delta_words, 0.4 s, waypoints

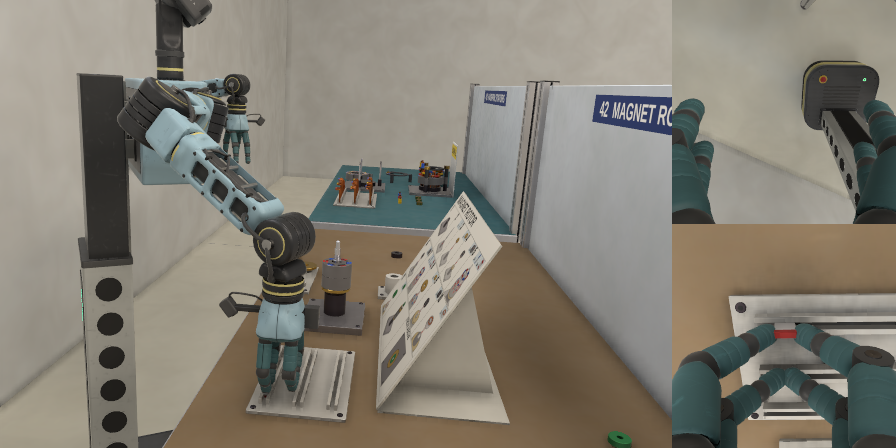R -61 433 790, 0 100 0, 9 0 100, 10, tips 19 -12 130, 19 14 131, -19 6 128, -19 -5 127. L -303 238 1845, 0 100 0, 42 0 -91, 112, tips 19 66 131, 19 -66 131, -19 -66 131, -19 66 131. Base. Camera 1314, 1 23 97, 100 -5 0

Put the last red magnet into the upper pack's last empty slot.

R right 8 up 46 away 23 cw 7 close 10t500514494i500478489m500488494r500512494 L right 0 tipaway 0 B500500500
